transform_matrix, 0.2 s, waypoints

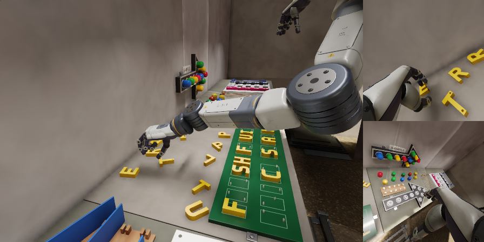R 516 58 461, 0 0 -100, 100 0 0, 96, tips 15 -12 123, 21 106 124, 4 106 125, -13 107 122, -28 104 102. L 291 737 69, 16 30 -94, -42 -84 -34, 36, tips 15 -21 124, 24 -72 125, 6 -72 125, -10 -40 66, -21 -39 59. Base. Camera -345 784 413, 91 -22 -34, -25 -97 -3
right matrix: -0.001 1.000 0.000 0.516 1.000 0.001 0.000 0.058 0.000 0.000 -1.000 0.461; gripper: 0.096; thumb: 0.015 -0.012 0.123; index: 0.021 0.106 0.124; middle: 0.004 0.106 0.125; ring: -0.013 0.107 0.122; little: -0.028 0.104 0.102
left matrix: 0.892 -0.422 0.162 0.291 -0.452 -0.842 0.296 0.737 0.011 -0.337 -0.941 0.069; gripper: 0.036; thumb: 0.015 -0.021 0.124; index: 0.024 -0.072 0.125; middle: 0.006 -0.072 0.125; ring: -0.010 -0.040 0.066; little: -0.021 -0.039 0.059
base: 0.000 0.000 0.000

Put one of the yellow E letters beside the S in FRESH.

right matrix: 0.000 1.000 0.000 0.516 1.000 0.000 0.000 0.059 0.000 0.000 -1.000 0.461
left matrix: 0.905 -0.390 0.170 0.288 -0.425 -0.832 0.356 0.795 0.003 -0.394 -0.919 0.064; little: -0.021 -0.040 0.058
